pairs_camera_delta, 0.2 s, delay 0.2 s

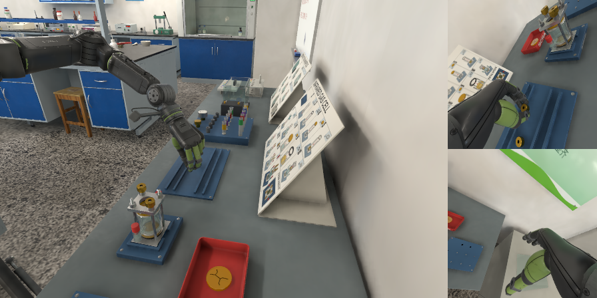R -298 15 56, -2 88 48, 90 22 -38, 96, tips 15 -12 123, 21 106 124, 4 106 125, -13 107 122, -28 104 102. L -102 48 771, 12 87 48, -66 -29 69, 10, tips 15 -35 124, 24 -60 126, 6 -61 126, -10 -40 61, -21 -40 55. Base. Camera 467, 1 -88 -48

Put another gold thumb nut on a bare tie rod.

R: position x=+0 y=+0 z=+0 | L: position x=-3 y=-23 z=-29 rotation rx=+0.3 ry=-17.2 rz=-9.1 grip=-10 thumb thumb_x=+2 thumb_y=-17 thumb_z=-6 index index_x=-2 index_y=+9 index_z=-3 middle middle_x=+0 middle_y=+8 middle_z=-3 ring ring_x=+0 ring_y=-1 ring_z=-4 little little_x=+0 little_y=-1 little_z=-3 | base forward=+0 left=+0 turn_left=+0.0
